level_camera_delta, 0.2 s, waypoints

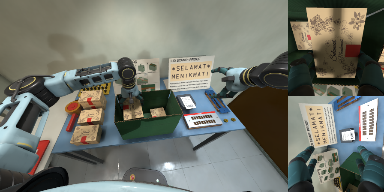R 340 298 334, 3 77 64, -4 64 -76, 104, tips 18 -60 131, 19 60 131, -19 60 131, -19 -60 131. L -68 433 326, 0 100 0, -98 0 -19, 94, tips 18 55 133, 19 -55 133, -19 -55 133, -19 55 133. Base. Head 6 49. Camera 670, 0 75 66, 100 0 0

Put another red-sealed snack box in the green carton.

R501500500500500500499i500500501m500500501r500500500 L490570500500490499486t500484502i500529502m500529502r500470501 B500499499 E501500
